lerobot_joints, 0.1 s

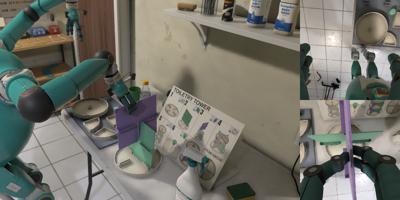R joints 125 125 -90 127 -88 79 -59, 400 -459 1025, 37 -12 -92, -6 -99 11, 0, tips 0 -7 144, 12 8 146, -12 7 146. L joints 127 65 -63 89 -67 115 -30, 473 186 1163, 0 0 -100, 0 -100 0, 126, tips 0 75 145, 12 -74 147, -12 -74 147. Torso joints 419. Base. Camera -109 -1228 1571, 55 69 -48, 79 -61 2
{"right_j1.pos": 124.6, "right_j2.pos": 125.1, "right_j3.pos": -90.1, "right_j4.pos": 127.3, "right_j5.pos": -87.8, "right_j6.pos": 79.3, "right_j7.pos": -58.7, "right_grip.pos": 0, "right_thumb_x.pos": 0.0, "right_thumb_y.pos": -6.9, "right_thumb_z.pos": 144.2, "right_index_x.pos": 11.5, "right_index_y.pos": 7.6, "right_index_z.pos": 146.1, "right_middle_x.pos": -11.5, "right_middle_y.pos": 7.3, "right_middle_z.pos": 146.1, "left_j1.pos": 126.8, "left_j2.pos": 65.4, "left_j3.pos": -62.7, "left_j4.pos": 89.4, "left_j5.pos": -66.7, "left_j6.pos": 115.4, "left_j7.pos": -29.8, "left_grip.pos": 100, "left_thumb_x.pos": 0.0, "left_thumb_y.pos": 75.1, "left_thumb_z.pos": 145.4, "left_index_x.pos": 11.5, "left_index_y.pos": -74.0, "left_index_z.pos": 146.6, "left_middle_x.pos": -11.5, "left_middle_y.pos": -74.0, "left_middle_z.pos": 146.6, "t1.pos": 419.0, "forward.pos": 0.0, "left.pos": 0.0, "turn_left.pos": 0.0}

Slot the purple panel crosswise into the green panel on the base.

{"right_j1.pos": 122.7, "right_j2.pos": 125.4, "right_j3.pos": -91.8, "right_j4.pos": 128.4, "right_j5.pos": -89.5, "right_j6.pos": 76.3, "right_j7.pos": -58.0, "right_grip.pos": 0, "right_thumb_x.pos": 0.0, "right_thumb_y.pos": 22.1, "right_thumb_z.pos": 125.2, "right_index_x.pos": 11.5, "right_index_y.pos": -18.4, "right_index_z.pos": 131.1, "right_middle_x.pos": -11.5, "right_middle_y.pos": -17.0, "right_middle_z.pos": 131.8, "left_j1.pos": 126.8, "left_j2.pos": 65.5, "left_j3.pos": -62.7, "left_j4.pos": 89.4, "left_j5.pos": -66.7, "left_j6.pos": 115.4, "left_j7.pos": -29.8, "left_grip.pos": 100, "left_thumb_x.pos": 0.0, "left_thumb_y.pos": 75.1, "left_thumb_z.pos": 145.4, "left_index_x.pos": 11.5, "left_index_y.pos": -74.0, "left_index_z.pos": 146.6, "left_middle_x.pos": -11.5, "left_middle_y.pos": -74.0, "left_middle_z.pos": 146.6, "t1.pos": 419.2, "forward.pos": 0.0, "left.pos": 0.0, "turn_left.pos": 0.0}
